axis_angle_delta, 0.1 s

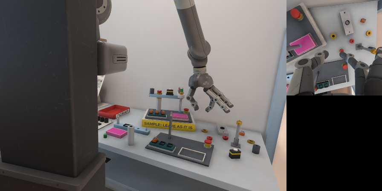R 488 -381 150, 15 -17 -98, -42 -90 9, 34, tips 0 -30 176, 30 125 157, 0 27 178, -30 124 157. Base. Camera -419 -293 385, 95 23 -21, 24 -97 4

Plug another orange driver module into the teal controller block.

position: 1.7 -5.7 -0.2; rotation: -0.18 -0.01 -0.98 2.8; thumb: 0.0 0.0 0.0; middle: 0.0 0.0 0.0; ring: 0.0 0.0 0.0
